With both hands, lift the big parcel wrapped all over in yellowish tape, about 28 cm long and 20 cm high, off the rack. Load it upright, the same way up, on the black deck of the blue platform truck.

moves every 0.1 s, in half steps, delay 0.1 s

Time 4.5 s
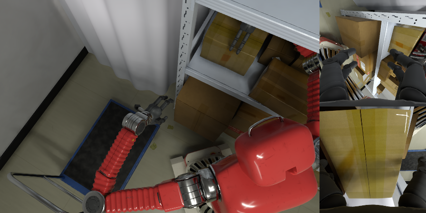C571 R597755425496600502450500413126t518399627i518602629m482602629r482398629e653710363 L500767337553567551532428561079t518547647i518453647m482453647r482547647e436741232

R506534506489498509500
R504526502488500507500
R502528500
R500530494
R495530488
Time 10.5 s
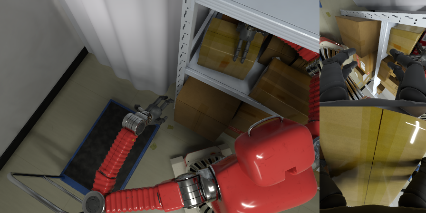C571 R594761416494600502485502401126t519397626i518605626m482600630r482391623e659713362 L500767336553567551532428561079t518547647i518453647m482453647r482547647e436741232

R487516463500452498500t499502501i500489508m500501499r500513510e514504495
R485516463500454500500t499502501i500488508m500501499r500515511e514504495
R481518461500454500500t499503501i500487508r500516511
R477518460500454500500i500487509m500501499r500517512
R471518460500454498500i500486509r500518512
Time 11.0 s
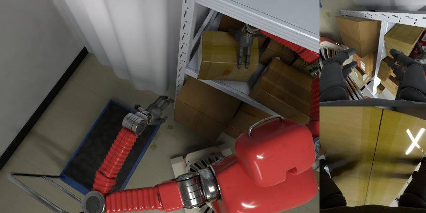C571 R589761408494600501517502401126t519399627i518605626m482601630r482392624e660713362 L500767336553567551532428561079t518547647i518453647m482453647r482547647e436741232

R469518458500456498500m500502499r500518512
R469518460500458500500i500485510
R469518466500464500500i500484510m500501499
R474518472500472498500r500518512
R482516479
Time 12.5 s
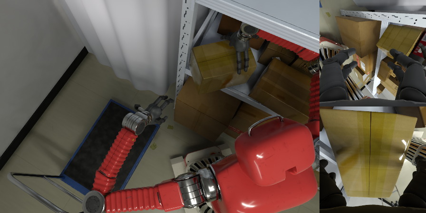C571 R582753398494600499531501405126t518400627i518601630m482602629r482399630e657709362 L500767337553567551532428561079t518547647i518453647m482453647r482547647e436741232

R502498498502500500500t500502502i500497502m500498502r500503502 L502498502500498498500
R512500497504502504500t500506505i500491505m500494504r500509505 L511500515500494496500
R526500496508502505500t500509508i500488507m500490506r500512507 L524502532500490494500
R548504493515502511500t500511509i500488507m500488507r500511507 L540504557501486490500
R567506489521500515500t500511509i500489508m500489508r500511508 L551504574501480486500
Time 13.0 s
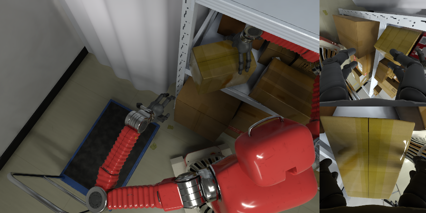C571 R587753398490599506530509405126t518408635i518591636m482593635r482409636e666710360 L504768344553565555525426563079t518547647i518453647m482453647r482547647e438751240

R587506486523496516500t500511508i500489508m500489508r500511508 L558506580499478486500
R597506485525494516500t500511507i500489507m500489507r500512507 L560508580499476486500
R600506491527494516500t500511507i500488507m500488507r500512507 L558510578501476484500
R596508499525496514500t500510504i500488504m500488505r500512504e604512414 L556510576501476484500
R585504516523502512500t500508502i500488502m500488503r500512502 L553512574501476484500
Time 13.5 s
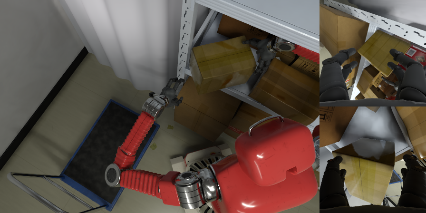C571 R611756397475592528530535411126t518425646i518575646m482577645r482425646e697716342 L519771366549558565500425566079t518547647i518453647m482453647r482547647e452770263

R568502529521508511500t500507501i500489501m500489502r500511501 L551512569501476484500
R543500535515510507500t500504500i500490500m500490500r500510500 L540512551499480488500
R518494529508508503500t500504500i500495500m500495500r500505500 L522506530499488492500
R505494518t500505500i500496500m500496500r500504500 L509502515
Rt500506500m500497500
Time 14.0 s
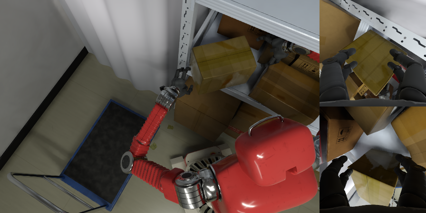C571 R621755405471587540522547415111t518434647i518561647m482563647r482439647e704717334 L527773379545553571484426565079t518547647i518453647m482453647r482547647e463778274

R500498500500502500500t500503500m500497500
Rt500503500
Ri500495501m500495501r500505501
Rt500508501i500486501m500486501r500514501
Rt500501500i500501500m500500499r500499500
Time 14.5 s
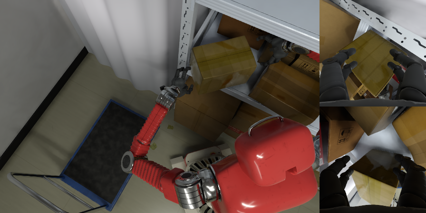C571 R621756405472587541522547414099t518440647i518556647m482556647r482444648e704717335 L527773379545553572484426565079t518547647i518453647m482453647r482547647e463778274

R500502498i500504499m500504499r500496499 L502498502
R498514500500498502500 L507498508500498502500
R496528506 L511500517
R495540510498500504500 L516502527
R489548511 L518502531
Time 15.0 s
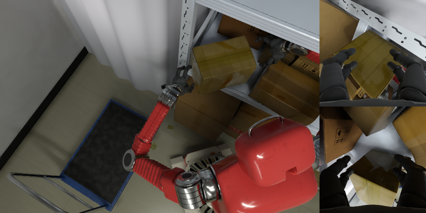C571 R620761406470587540522547414104t518440647i518559647m482560646r482441647e704719335 L529774382544554572484426565079t518547647i518453647m482453647r482547647e466779277

R487550509 L520500531
R484542507 L518500527
R484530505 L512500521
R482516501 L511500511
R478506496500498500500 L516498505
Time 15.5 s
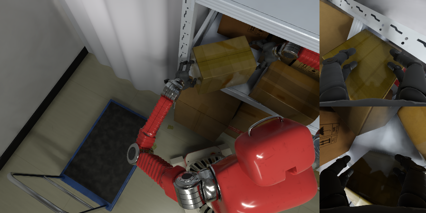C571 R616772408470587540521547414104t518440647i518560647m482560646r482440647e701723338 L532774389544554572484426565079t518547647i518453647m482452646r482547647e470779283

R471500492500496500500 L526500504500500502500m500501500
R467500490500494502500 L539500507500502502500
R461494489 L543496507
R459484489500490506500 L540488505m500502501
R459474489 L538478503502506496500r500502502
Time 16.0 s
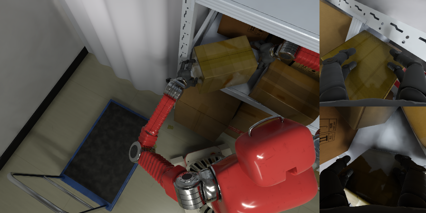C571 R614772408470587540521547414104t518440647i518560647m482561646r482441646e700723339 L534774390542555572484426565079t518547647i518453647m482449646r482545645e472779285

R459464487m500499501 L538468501m500505501
R461456483r500497500 L538460497m500508501r500506502
R463452483m500496501r500495500e491482511 L540456495m500510501r500509502
R463460485m500495501r500494500 L540466497m500512502r500511502
Rr500493499 L540476497m500514502r500513502
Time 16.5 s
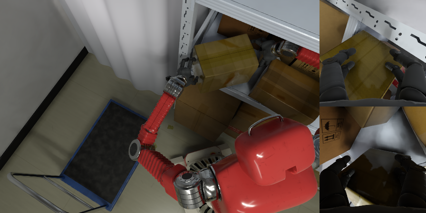C571 R614766408471587540521547414104t518440647i518560647m482563646r482443648e700720339 L534768391542554573483426565079t518547647i518453647m482446646r482542646e471777287

Rm500494501 L540484497m500514501r500513502
Rr500493499 Lm500514501r500514502
Rr500493498 Lm500514500r500514501
Rm500495500 Lm500514500
Rr500494498 Lr500513500
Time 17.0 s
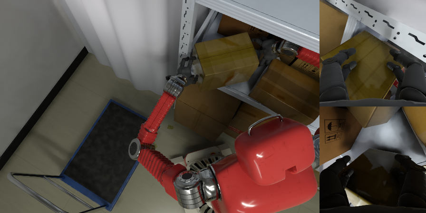C571 R614766409471587539520546414104t518440647i518560647m482560647r482441647e700720339 L534768391542554573484426565079t518547647i518453647m482451647r482546647e471777288

Lm500513500
Rr500495499 Lr500512500
hold
R459484483 L538484493
R454482477m500498501 L533484486502504496500
R444480468502486506500 L524482472
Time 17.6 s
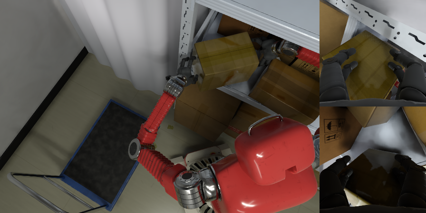C571 R614765408471587539521546414104t518440647i518560647m482559646r482439646e700720340 L533768390541555573484426565079t518547647i518453647m482454647r482549647e471777287

R431474455503484508500 L509476453502500496500m500510500
R414470444503482508500r500496499 L494472438502498496500r500509500
R399468435503480508500m500498500 L477470427502496496500m500509500
R389470432503480508500 L465472428502496494500
R381472432501482508500m500498500 L455474433500496496500r500508500
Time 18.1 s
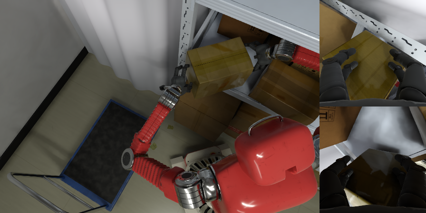C571 R600762397468587537526546415104t518440647i518560647m482559647r482440646e695720344 L521765374536555575480425564079t518547647i518453647m482454646r482549647e460776273

R377472435501482508500 L450476439500498496500
R375474439503482510500m500499501e428492551 L446478446502498496500m500509501
R373478441501484510500e422492552 L442480448502498496500
R371480441501484510500e415494550 L439482454502500496500m500508501r500508500
R370482443501486512500 L435484459502500498500
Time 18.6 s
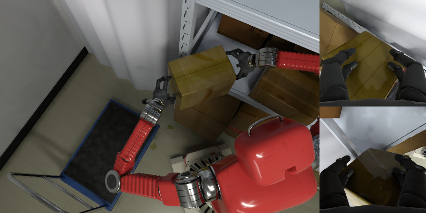C571 R576760386465587535530546416104t518440647i518560647m482560647r482441646e678718355 L499762359531556577478426563079t518547647i518453647m482453647r482548647e446766249

R370486443501488512500m500498500 L431488463500500498500
R372486445499488512500r500495500 L433490467m500509500
R372488447499488512500 L434492471502502498500r500509500
R376490447499490514500 L434496475502502498500
R372494447499490516500r500495499 L432498477r500509500
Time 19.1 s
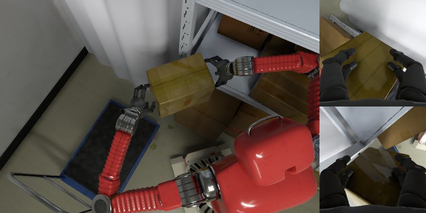C571 R551761377460586533529546416104t518440647i518560647m482560647r482440647e655719363 L473762349528557577478426563079t518547647i518453647m482452646r482547646e441753227

R374496447499492516500r500494499 L432500481502504500500
R374500447497492516500m500498500 L431502485500504500500
R374502445497494516500 L429506485500504500500
R374506445497494518500 L431510487502506500500
R376512443497496520500r500494498 L431514491502508500500
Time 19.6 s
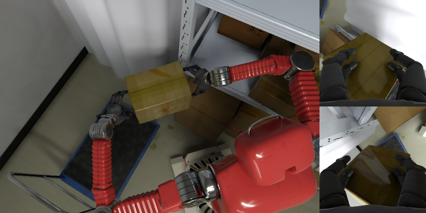C571 R525765368455583532525546415104t518440647i518560647m482560646r482440647e632724365 L446766343528559576481426564079t518547647i518453647m482452646r482548646e443755221

R378516443498496522500 L433518493500508498500
R382520442498498524500 L436522497500510498500m500510501
R385524440498498524500 L440528498502510498500m500510501
R391530438498500526500m500497501r500493499 L448532500502512498500
R399536437498502528500 L456538501500512498500
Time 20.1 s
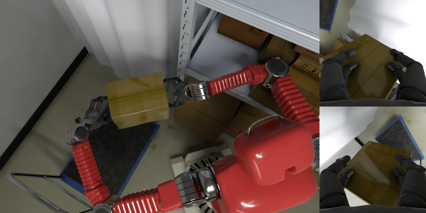C571 R502776357445578531516547413104t518440647i518560647m482561646r482441646e613734360 L421775340531560574488426566079t518547647i518453647m482452646r482547646e442754226

R405540435498504530500m500497502 L464544503500514498500
R411546434498506530500r500493499 L474552506500516496500
R423546437500506530500 L488554507502516494500
R433548439500506532500m500496502r500492499 L503556508502516494500
R442546442502506530500 L515554509500516494500r500510500
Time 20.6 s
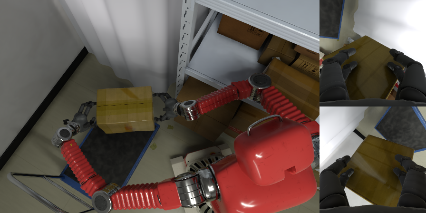C571 R488793344433566534501546411104t518440647i518560647m482561646r482441646e605753351 L406790340537562569499426567079t518547647i518453647m482452647r482547647e440756239

R448544446502508530500m500495502r500491499 L525554508500516494500
R504492500500500500500 L504492498500500500500
R511466519m500494502 L502494498500500500500m500511501
Rm500495502 L498494498m500503500
Rt500501500m500501500r500504501 Lm500494500r500496500
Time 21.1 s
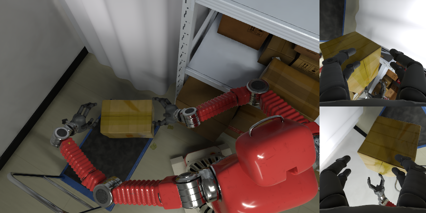C571 R488796341431564534499546411104t518440647i518560647m482556648r482433646e605756349 L405796340539563567505426567079t518547647i518453647m482461647r482556647e441757244

Rm500503499r500507501 Lm500492499r500492500
Lr500492500
hold
Lm500498500
hold
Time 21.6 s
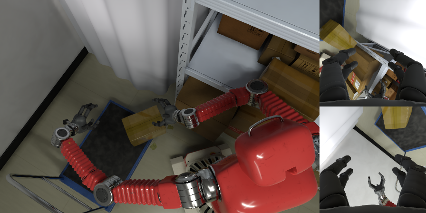C571 R487796341431564535498546411103t518441647i518560647m482559647r482440646e605756349 L404796340539563567504426567079t518547647i518453647m482453647r482548647e441756244

hold
hold
R492500505500496500500 L500498500t500504500i500496500m500496500r500503500
R483506511500492500500 L498498500500498500500t500508500i500492500m500492500r500507500
R471514520502486502500 L496500500500494498500t500510500i500490500m500490500r500510500
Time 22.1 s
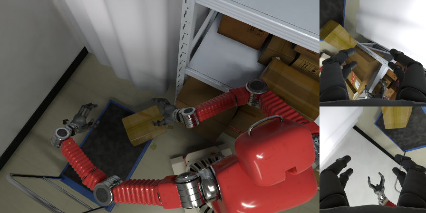C571 R486797342430564533501546411103t518441647i518560647m482559647r482440646e604756349 L404796340539563567504426567086t518551647i518449647m482450647r482550647e441756244

R460522529502480504500 L496502500498492496500
R456530533502476506500 L496504500498492496500
R456536535505476510500 L494506502498492496500
R460542535509476511500 L494508500500490494500
R466548535511476511500 L496510500500488494500
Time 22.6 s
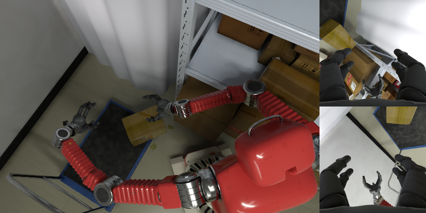C571 R474806351421558520515550415103t518441647i518560647m482559647r482440646e601755348 L402798340536562569496427568099t518558647i518442647m482442647r482558647e441757243

R474556532515478515500 L498514498498488494500
R486562529519482517500 L498518498498488496500
R504568522527486516500 L500524498500486496500
R519570513533492514500 L506532496500484494500
R540566499535500510500 L510536493500486494500
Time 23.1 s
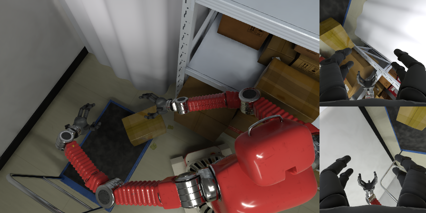C571 R472823358412543518520569430103t518441647i518560647m482559647r482440646e601769339 L402805340530562573483428568099t518558647i518442647m482442647r482558647e443761240

R553554490534508506500 L514538493502488498500
R565540481532516498500 L517542491504490500500
R570524473529522492500 L519544489504490500500e522532476
R572508467527526490500e560570419 L521542488504492500500e522532478
R574498463523528486500e553558424 L523542488502494500500e522530478
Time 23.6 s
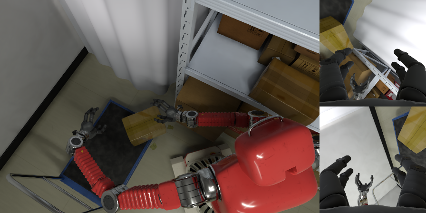C571 R489832354417538541514585450103t518441647i518560647m482559647r482440646e617792320 L406817338524559577476427564099t518558647i518442647m482442647r482558647e448768234

R569490461519530485500 L523538488504496502500
R565484459517530483500 L521536488504496502500
R561480459513530483500 L521534488504498502500
R557480460511528483500 L519532491502498502500
R542484469509520487500 L516520493502498502500
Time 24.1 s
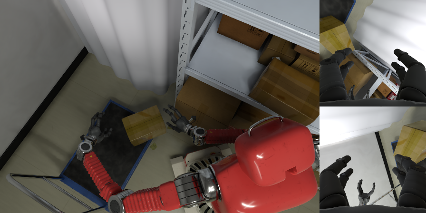C571 R507829345437541566515590459103t518441647i518560647m482559647r482440646e626801305 L412827336521557579475425561100t518558647i518442647m482442647r482558647e453774230

R527488480505514492500 L510512495
R511494491 L504504498
R502496496
hold
hold
hold
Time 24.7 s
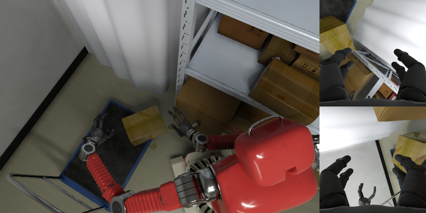C571 R511828342443542571516590460103t518441647i518560647m482559647r482440646e626802302 L413829335520557580475424561100t518558647i518442647m482442647r482558647e455775229

hold
hold
R498498500
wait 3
R500500500 L500500500
R500506500e498506500 L500504500e498506500
R500512498e498516500 L502512500e496510498
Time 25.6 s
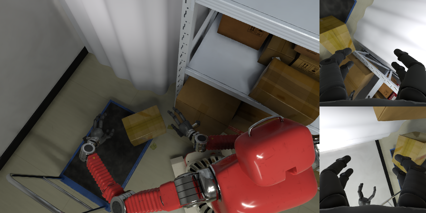C571 R511829342443542571516590460103t518441647i518560647m482559647r482440646e626802302 L413829335520557580475424561100t518558647i518442647m482442647r482558647e454775229

R502520498500500498500e500524498 L502520500e494514496
R500524500e500530498 L500526498e494520498
R500532498e500538498 L500534498e494528498
R500540498e500544500 L500542498e494534498
R500546498e500546498 L500546500e496538500
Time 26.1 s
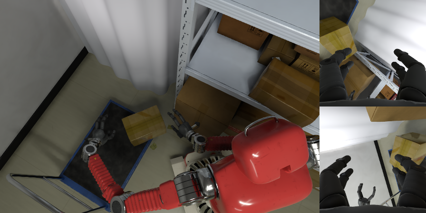C571 R511837342443542571517590460103t518441647i518560647m482559647r482440646e626811302 L413838335520557580475424561100t518558647i518442647m482442647r482558647e453781229

R502550500e500546498 L500548498e498542502
R500544500e500544498 L500544500e498538502
R500540500e500544500 L500538498e496536500
R500536498e500544500 L500536500e496536498
R500538498e500546500 L500538498e496536498
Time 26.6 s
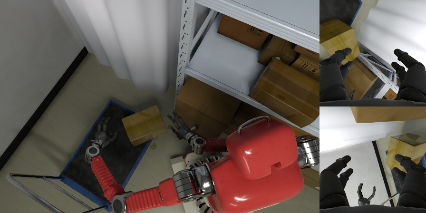C571 R511850342444542571517590460103t518441647i518560647m482559647r482440646e626823301 L413851335520557580475425561100t518558647i518442647m482442647r482558647e452792229

R500538500e500546500 L500538500e496536500
R500540500498500500500e500546500 L500540500500500500500e496538500
R500542498e500546500 L502542500e498540502
R502540498e500546500 L502542498e498540500
R500536500e500544500 L500536498e496536500
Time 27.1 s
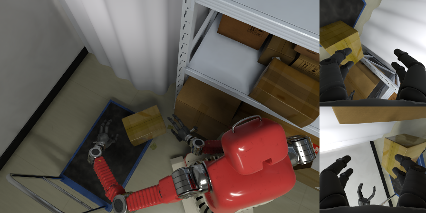C571 R511862342444543570517590459103t518441647i518560647m482559647r482440646e626835301 L413863335520557579475425561100t518558647i518442647m482442647r482558647e451802228

R500536500e500544500 L500534498e496536500
R500542498e500546498 L502542500e498538502
R502540498e500544498 L500540500e498538502
R502540498e500544498 L500538498e498538502
R500534500e500544500 L500532498500500500500e496534498
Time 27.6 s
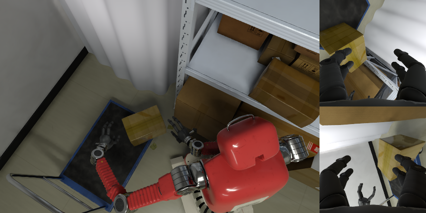C571 R511873342444543570517590459103t518441647i518560647m482559647r482440646e626847301 L413873335520557579475425561100t518558647i518442647m482442647r482558647e450812228

R500538500e500546500 L502538498e496536500
R500538500e500546500 L500540500e496538502
R500540500e500546498 L500542500e498540504
R500538500e500544498 L500538500e498538502
R500536500e500544498 L500536500500500500500e498538500
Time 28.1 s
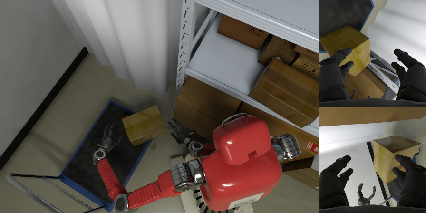C571 R511884342444543570517589459103t518441647i518560647m482559647r482440646e626859301 L413885335521557579475425561100t518558647i518442647m482442647r482558647e450821228

R500538498e500544498 L500538500e498538502
R500540498e500546498 L502540498e498538502
R500538500e500544498 L500538500e498538500
R500536500e500544498 L500536500e498536500
R500536498e500544498 L500536500e498536500
